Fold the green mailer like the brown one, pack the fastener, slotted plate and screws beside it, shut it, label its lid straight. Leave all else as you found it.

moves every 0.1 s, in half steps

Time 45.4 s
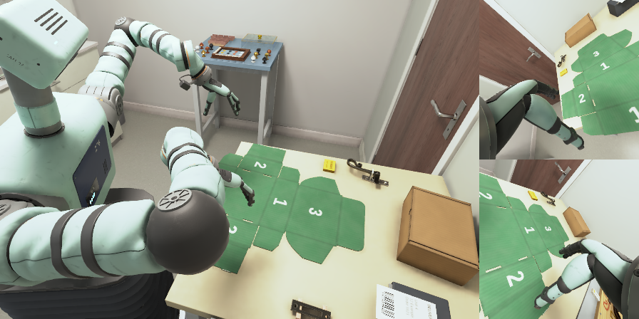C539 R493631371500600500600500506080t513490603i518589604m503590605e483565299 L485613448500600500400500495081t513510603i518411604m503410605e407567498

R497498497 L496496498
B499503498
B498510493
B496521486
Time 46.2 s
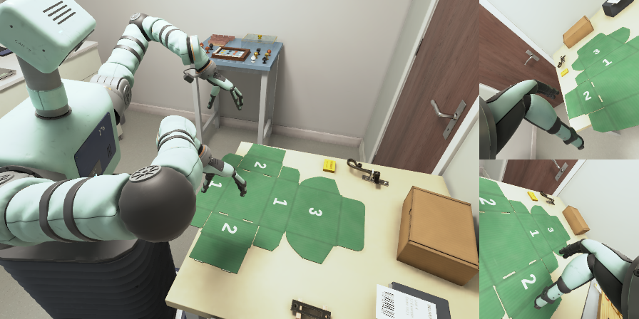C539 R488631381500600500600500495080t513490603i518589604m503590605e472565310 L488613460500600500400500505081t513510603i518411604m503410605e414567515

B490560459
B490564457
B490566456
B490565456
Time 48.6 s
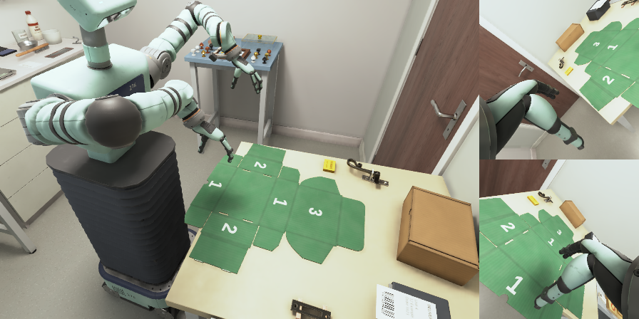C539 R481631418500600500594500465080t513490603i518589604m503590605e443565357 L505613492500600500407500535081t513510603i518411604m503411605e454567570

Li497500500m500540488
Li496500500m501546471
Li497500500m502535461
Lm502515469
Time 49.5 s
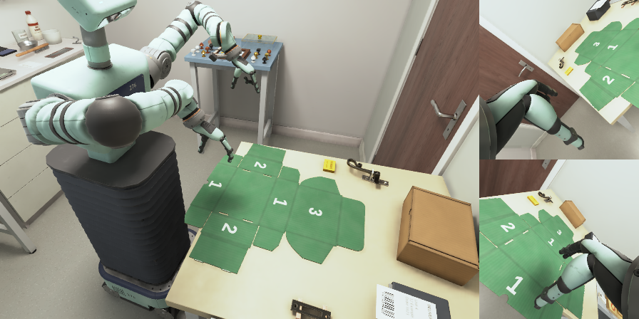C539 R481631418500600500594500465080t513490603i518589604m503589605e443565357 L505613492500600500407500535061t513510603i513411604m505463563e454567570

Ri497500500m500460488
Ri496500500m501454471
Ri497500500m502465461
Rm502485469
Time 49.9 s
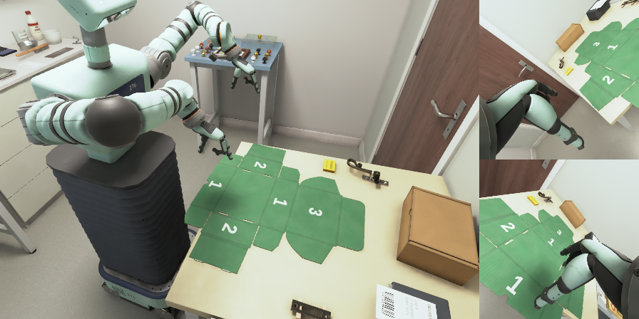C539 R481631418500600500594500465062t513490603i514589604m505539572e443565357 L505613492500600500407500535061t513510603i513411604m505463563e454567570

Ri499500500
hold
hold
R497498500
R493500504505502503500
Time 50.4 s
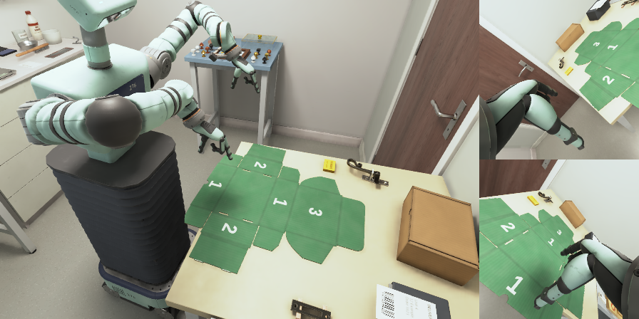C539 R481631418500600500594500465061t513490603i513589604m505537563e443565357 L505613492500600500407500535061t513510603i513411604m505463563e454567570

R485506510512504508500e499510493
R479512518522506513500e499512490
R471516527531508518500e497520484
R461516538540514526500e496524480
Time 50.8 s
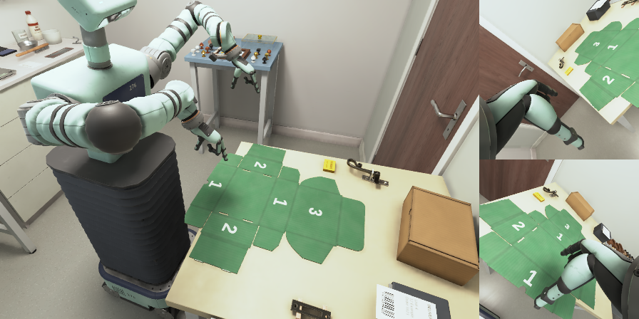C539 R477634423490598516591515462061t513490603i513589604m505537563e442568355 L505613492500600500407500535061t513510603i513411604m505463563e454567570

R453512547551518533500e493532477
R447504558559524539500e492536475
R442490565566532547500e491544474
R444472571575540555500e484544466
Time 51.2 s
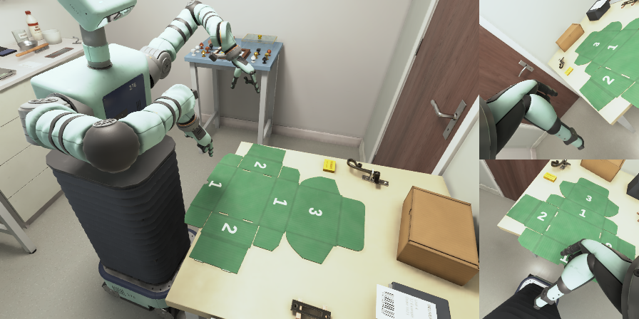C539 R467636435473582551577550460061t513489603i513589604m505537563e441575350 L505613492500600500407500535061t513510603i513411604m505463563e454566570

R450452571580548563500e482548466
R463428565585554572500e476554463
R483408554587560581500e472558461
R507394536589568590500e469558463
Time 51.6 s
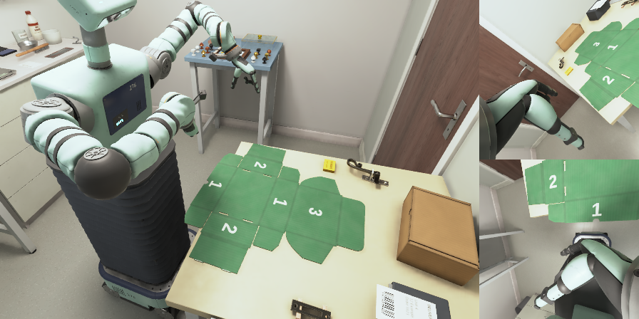C539 R458619453481512597519598492061t513489603i513589604m505537563e436585343 L505613492500600500407500535061t513510603i513411604m505463563e454567570

R533388511590572600500e465560464
R560392484590572607500e462560467
R576406460590572615500e463554471
R583430443590568623500
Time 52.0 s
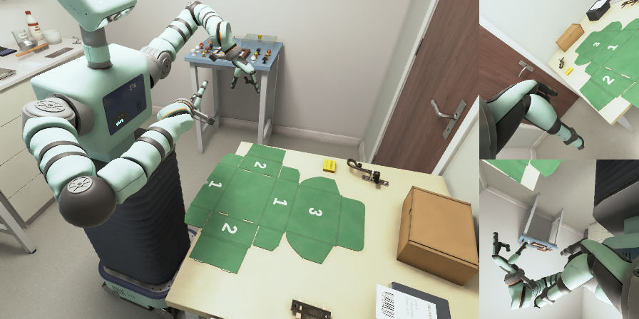C539 R470597452538463584464578551061t513489603i513589604m505537563e429595336 L505613492500600500407500535061t513510603i513411604m505463563e454567570

R585462431590566625500
R582496417587564625500
R570530409585562622500
R552558406581562617500
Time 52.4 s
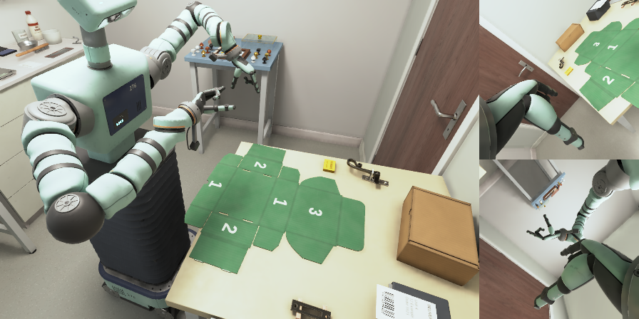C539 R492594431597502524477477594061t513489603i513589604m505537563e423602332 L505613492500600500407500535061t513510603i513411604m505463563e454567570

R530578409575564610500
R508590417567562601500e478526492
R488596424557562593500
R472592432547560583500
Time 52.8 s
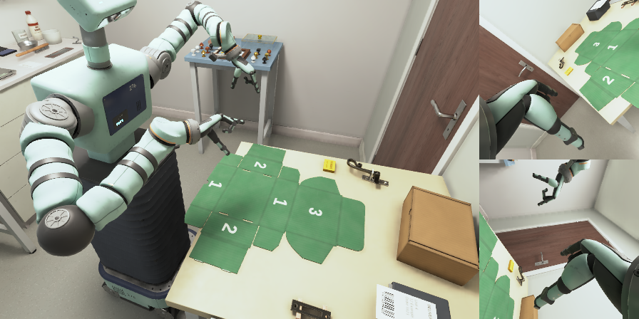C539 R495616412574567500551444565061t513489603i513589604m505537563e418608330 L505613492500600500407500535061t513510603i513411604m505463563e454567570

R458584441538554573500
R453572451529550562500e485512494
R451560458521544553500e487512498
R452548465515538545500e490510498
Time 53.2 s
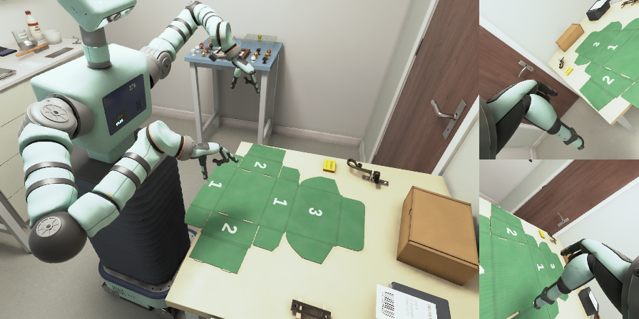C539 R486632402538592499588464530061t513489603i513589604m505537563e414611329 L505613492500600500407500535061t513510603i513411604m505463563e454567570

R457536474510530536500e493506498
R466526482506522526500e494504500
R476516487504516517500e497502500
R485508492501510510500e500502500
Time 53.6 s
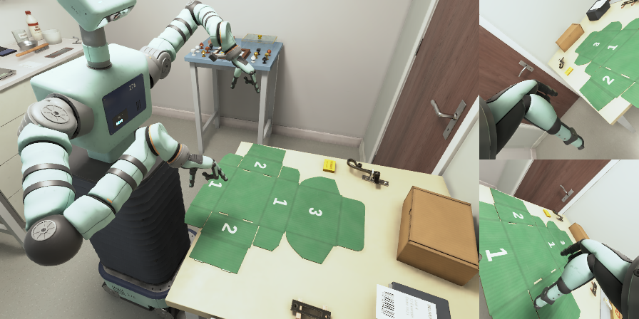C539 R477640397515599501598485509061t513489603i513589604m505537563e412612329 L505613492500600500407500535061t513510603i513411604m505463563e454566570

hold
R497498500
hold
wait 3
R496494501
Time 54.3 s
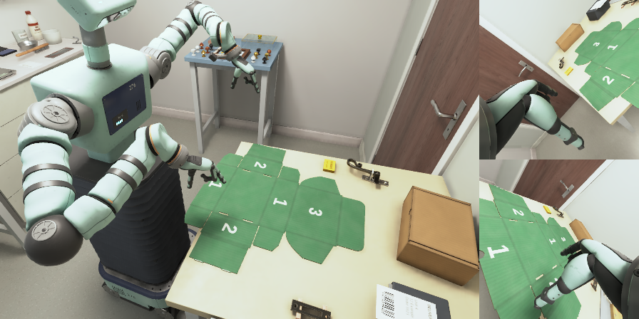C539 R476641396512599500599488506061t513489603i513589604m505537563e412612329 L505613492500600500407500535061t513510603i513411604m505463563e454566570

hold
R497496500
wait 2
L498496501
L505498503497500500500
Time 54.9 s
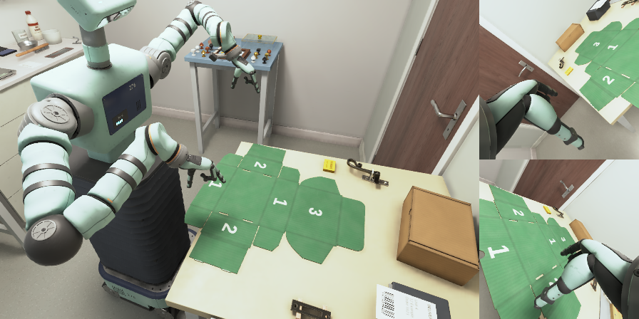C539 R475641396512599500599488506061t513489603i513589604m505537563e412611329 L505613492500600500407500535061t513510603i513411604m505463563e454566570

L518504509492502499500
L530512511487506498500e511564519
L539524503485512497500e524590516
L543538482483520499500e538604505
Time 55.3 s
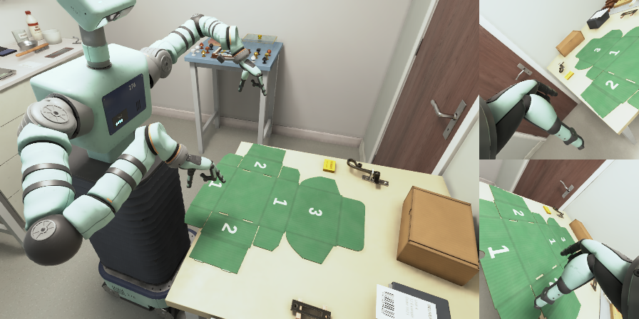C539 R475640396512599500599488506061t513489603i513589604m505537563e412611329 L513618493500599489409505542061t513510603i513411604m505463563e457579573

Re500504500 L541550452484530500500e558612482
L533560412487540498500e576614457
L518562375490548495500e588604428
L497558351495556491500e590588405
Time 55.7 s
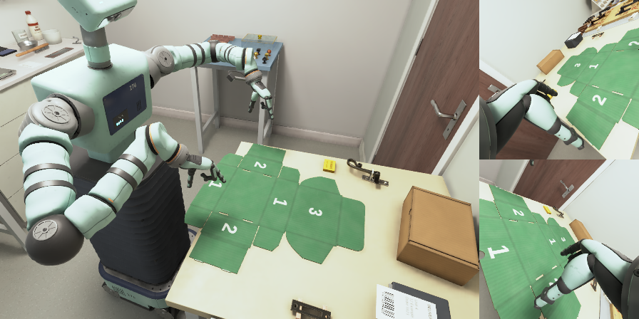C539 R476641396512599500599488506061t513489603i513589604m505537563e412612329 L519630476497598482423509564061t513510603i513411604m505463563e472603564

L478548341501558486500e587560392
L462536349506556482500e576536389
L455526373507550484500e559520400
L460516406506538485500e539508422
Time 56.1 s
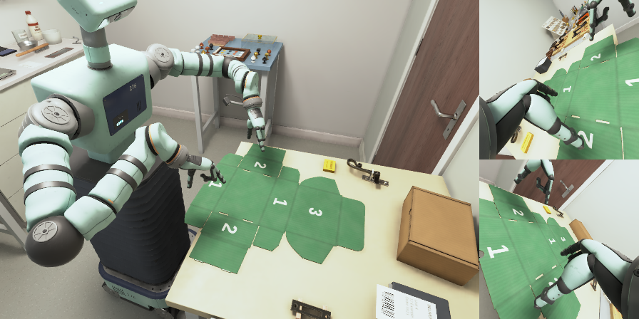C539 R475641396512599500599488506061t513489603i513589604m505537563e412612329 L512640441501599488461512591061t513510603i513411604m505463563e489612542

L473508444504524489500e523502449
L488500479
L496498498499502498500
hold
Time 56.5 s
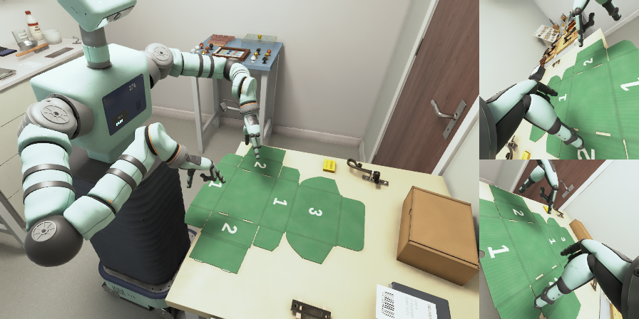C539 R475641396512599500599488506061t513489603i513589604m505537563e412612329 L510641436504599489468512594061t513510603i513411604m505463563e492612535

hold
hold
hold
L496496501
L494494502
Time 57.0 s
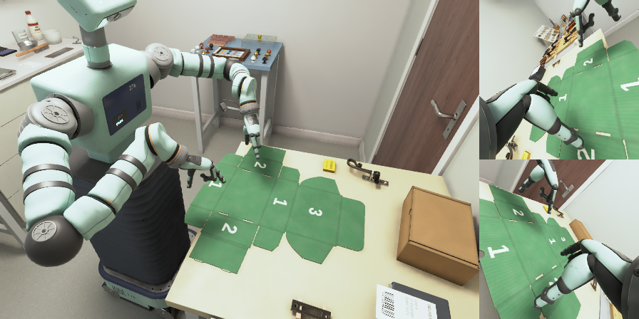C539 R475641396512599500599488506061t513489603i513589604m505537563e412612329 L510641436504599488468512594061t513510603i513411604m505463563e492612535

hold
hold
hold
R493512529503498500500t500504501i500496501 L508520454506524500500
R489526559504498502500t500508501i500491500 L518542409511546501500
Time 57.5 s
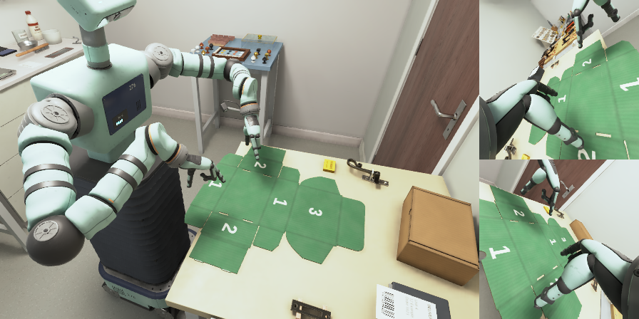C539 R475641397512599501599488506060t513490603i513589604m505537563e414613330 L510641435504599489470512595061t513511603i513411604m505463563e493613531

R490534566506500500500t500511496i500489495 L522550395514552501500
R492532565504500499500t500513490i500487488 L520548399511552501500
R487532566504498499500t500512487i500489488 L511538414508544501500
R486532564506498500500t500508492i500497496 L507530437506532498500
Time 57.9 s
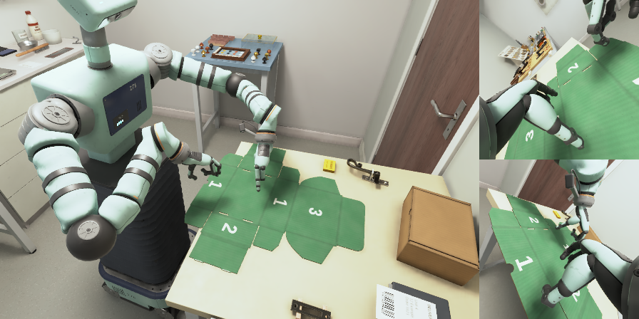C539 R473650413512599505599488507035t513506596i513570595m505537563e423623339 L515653412499600499511501599061t513511603i513411604m505463563e496616504

R489532546t500507499i501494499m500500499 L503534466503518497500
R495532525t500499499i500500498 L499540490
R498532513503498500500t500503499i500497499 L497538500
R498530507t500511498i501490498m500500498 L498532501
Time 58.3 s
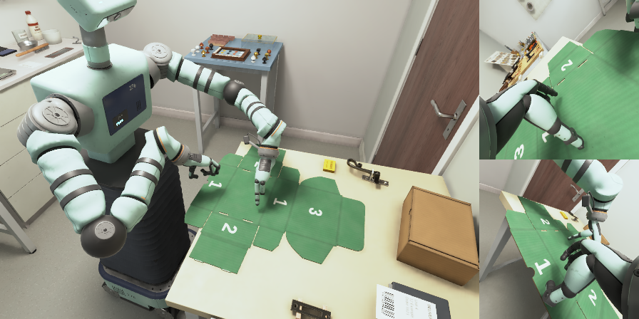C539 R472657419511599506599488507029t513510593i513567593m505537562e423631344 L515661407499600500520500598061t513511603i513411604m505463563e495620497

R498528504503500500500t500499498i500501499m500500501 L498524501
R497524503t500497498 L498518501
R497512500i499506499 L498512501
L498508501
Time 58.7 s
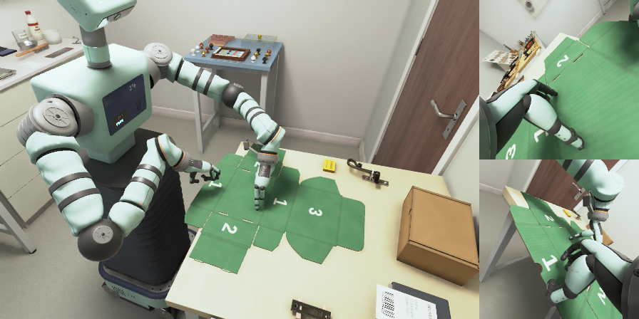C539 R472663420511599508599488507028t513511591i513568592m505537563e421634344 L516666407500600500519500598061t513511603i513411604m505463563e494622496

hold
L500506503
hold
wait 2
Lt501498500
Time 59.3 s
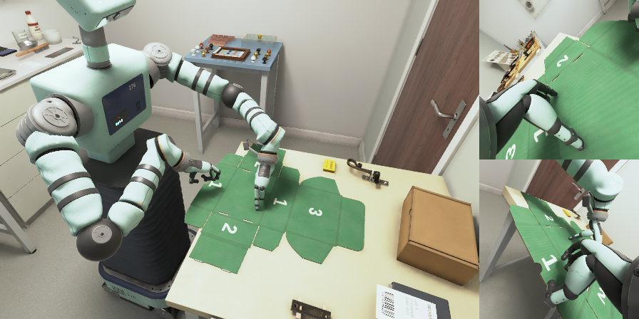C539 R472663420511599508599488507029t513510591i513568591m505537563e421634344 L515667407500600500519500598062t512511603i513411604m505463563e493622496

R501498502
Lt501498501
hold
hold
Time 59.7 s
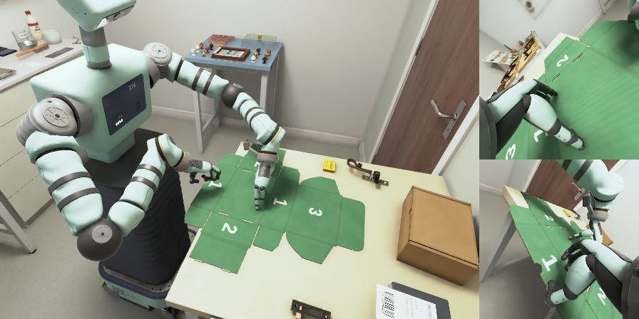C539 R472663420511599508599488507029t513510591i513568591m505537563e421634344 L516667407500600500519500598062t513511603i513410604m505463563e493622496

Li501501501
R500500503 L498508501
R501516507 L498516501
R501532510500498500500 L498526504
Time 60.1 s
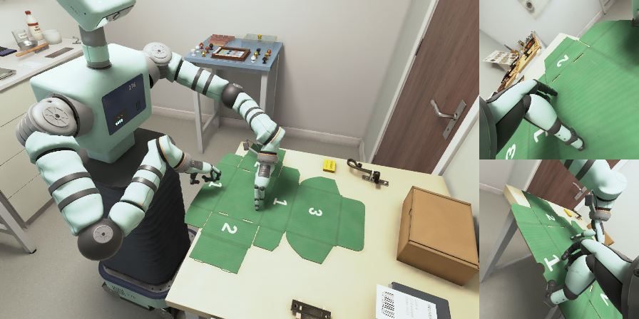C539 R472665421511599508599488508029t513510591i513568591m505537563e421635345 L515667407500600499519501598063t512512603i513411604m505463563e493623496

R502530506e496508501 L498526504t500497501
R504518499 L500526503t502496501i501502501
R509508495 Lt502496501
R512502495
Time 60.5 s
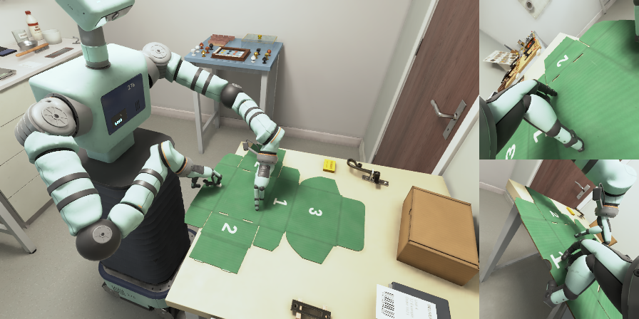C539 R473669421511599508599488508029t513510591i513568591m505537563e420636345 L515667407500600500519500598063t512513602i512411604m505463563e493623495

R515498496 Lt502495502
R516496494 Lt502494502
R512496495
R507496496
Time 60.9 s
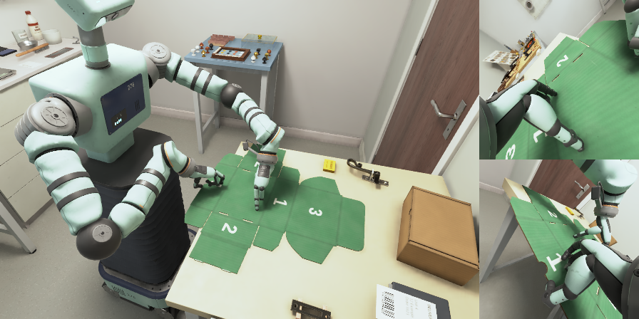C539 R475669420511599508599488508031t514509591i513568591m505537563e420635345 L515667407500600500519500598063t512512603i512411604m505463563e493623495

R506492498 Lt503493502
R506486498t498502499 Li502503501
R507478496t497503499
R509470495 Lt503492502
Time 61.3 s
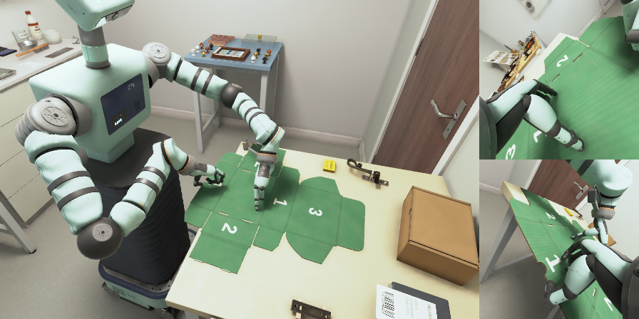C539 R475666420511599508599488508031t515508592i513568591m505537563e421634345 L515667407500600500519500598063t512512602i512410603m505463563e493623495

R516458494t496504498
R523448491500500497500 Lt504492502i502504502
R537444485498504488500t496505498
R546446480496508480500e516476497 Lt504493501
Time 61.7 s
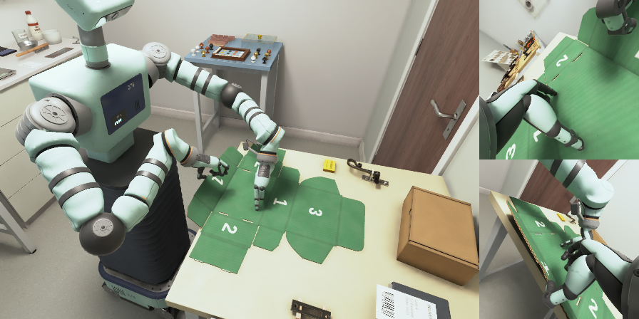C539 R480655418517598507598483506031t514509591i513568591m505537563e425629344 L515667407500600500519499598063t512511603i512409603m505463563e493623495

R555454475495512473500t496505497e512484498 Lt504494501i503505502
R558468472493512470500 Lt504495500
R552488469491510471500 Li503506502
R544502465492508472500 Lt504494501
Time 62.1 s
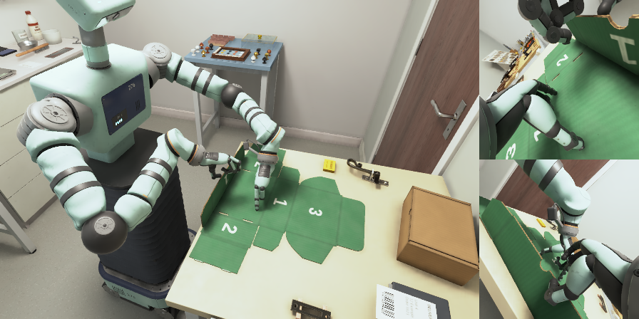C539 R492650413537593500593463500026t512514590i513568591m505537563e426628344 L516667407500600500519500598063t513512602i514409603m505463563e493623495

R535508458495508475500t498500499 Lt504495501i501507502
R527510451495506478500t499499500 Lt503494501
R518510450496504485500t499498500e474490475 Li501508503
R514512452t499498500e475484474
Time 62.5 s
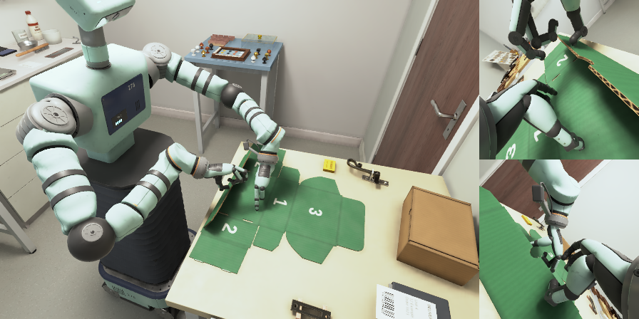C539 R497651404549587495587451498027t511513590i513568591m505537563e420628340 L516667407500600500519500598064t513512602i514409603m505463563e493623495

R511514457500500497500t500498500e478486477 Li501509503
R507514462t500498500e479488481 Li501509502
R506510476t500498500e488492489 Lt503493502
R505506488t500498500 Li501510503
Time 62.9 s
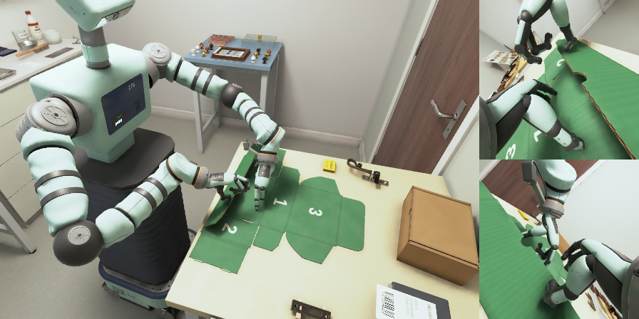C539 R499654396550587495587450498028t513511590i513568591m505537563e416625336 L516667407500600500519500598064t513513602i513409603m505463563e493623495

R505504493 Li501511503
Rt499498500 Lt503492502i501513503
Li501514504
R499502498 Li501516504
R483490504
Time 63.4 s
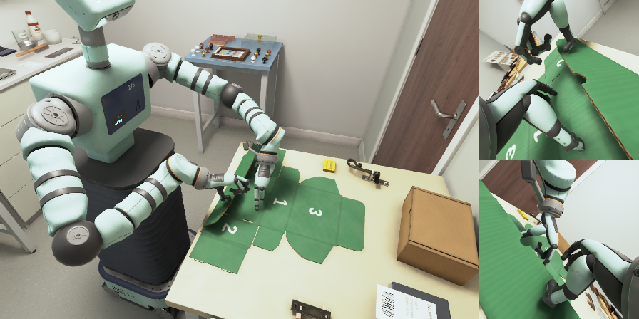C539 R498654396550587495587450498029t513511591i513568591m505537563e416625336 L515667407500600500519500598064t513513602i513410603m505463563e493623495

R464478510501498504500
R448482510506496516500 Lt503491502
R441492508506490526500e486466478
R455504499499480524500
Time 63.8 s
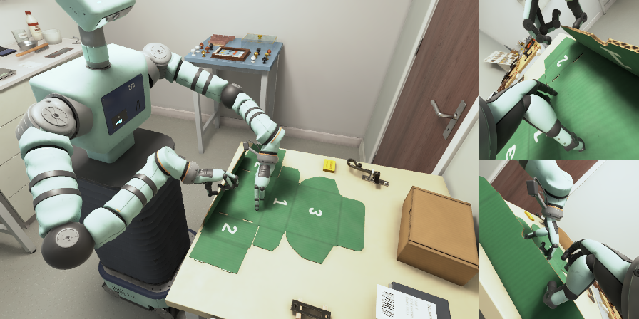C539 R488651398540591499591460500030t512510591i513568591m505537563e413622332 L515667407500600500520500598064t513513602i513410603m505463563e493623495

R470514489490474516500
R477520482488470513500
R479520481489470512500
R479520481489470512500t500501499
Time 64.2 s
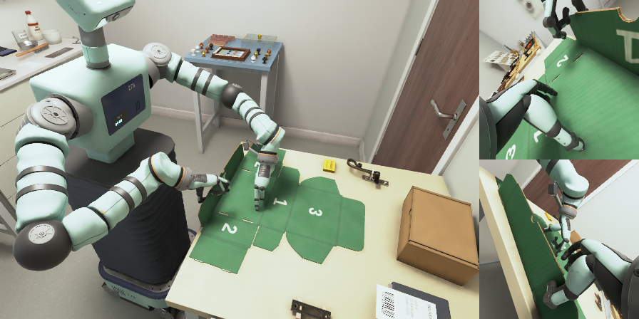C539 R482655394531595499593470522030t512510591i513568591m505537563e407613327 L515667407500600500520500598064t513513602i513410603m505463563e493623495

R477522482486470512500
R477520482486470512500
R479520481488470513500t501500500
R479520481488470513500 Lt503490503
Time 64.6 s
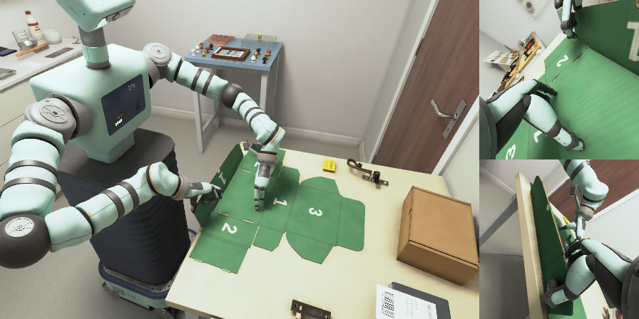C539 R476660390524597495587481545029t512511590i513568591m505537563e403605324 L515667407500600500520500598064t513513602i513410603m505463563e493623496

R481518484488472510500
R489510491492482506500
hold
R500500500
